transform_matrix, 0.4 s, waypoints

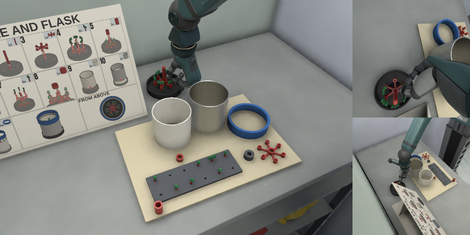R 706 126 45, 56 29 -78, -68 -37 -63, 5, tips 21 20 124, 20 41 115, 6 40 63. Base. Camera 131 447 573, 61 -34 -72, -50 -87 -1
matrix: 0.471 -0.684 0.557 0.706 -0.882 -0.372 0.288 0.126 0.010 -0.627 -0.779 0.045; gripper: 0.005; thumb: 0.021 0.020 0.124; index: 0.020 0.041 0.115; middle: 0.006 0.040 0.063
base: 0.000 0.000 0.000

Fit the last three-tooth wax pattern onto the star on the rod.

matrix: 0.716 -0.541 0.441 0.699 -0.698 -0.569 0.434 0.118 0.016 -0.619 -0.785 0.079; gripper: 0.006; middle: 0.006 0.040 0.064
base: 0.000 0.000 0.001
